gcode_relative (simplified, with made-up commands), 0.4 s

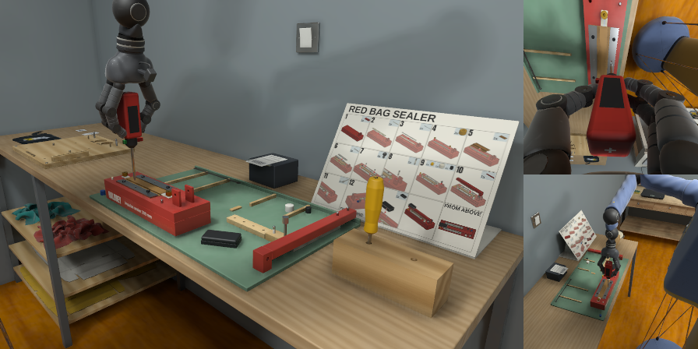R 529 40 232, -5 20 -98, -97 -23 0, 35, tips 0 -29 176, 15 29 177, -15 29 177. Camera 261 -917 406, 54 79 -30, 82 -57 0

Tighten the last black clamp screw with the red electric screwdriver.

G91 G1 X8.6 Y-48.1 Z-2.3 A-0.2 B-0.4 C-1.4 S20.5
